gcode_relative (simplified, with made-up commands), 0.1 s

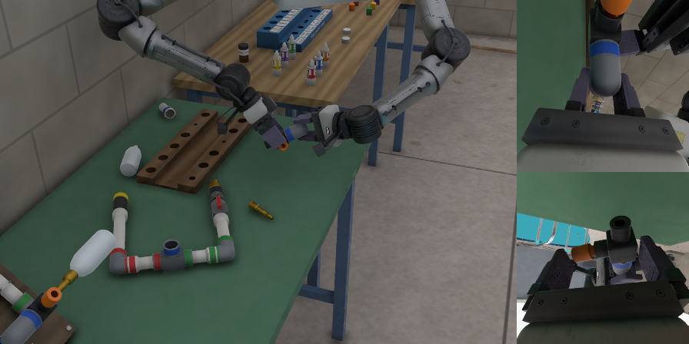R 370 -256 939, 30 52 -80, -95 23 -21, 94. L 349 -177 937, -70 -66 -29, -22 -19 96, 35. Base. Camera 1725 -682 1730, -81 23 -53, 28 96 -3

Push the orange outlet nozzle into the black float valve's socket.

T1 G91 G1 X1.6 Y3.6 Z-4.0
T2 G91 G1 X0.0 Y0.0 Z0.0 A0.0 B0.0 C0.0 S0.0
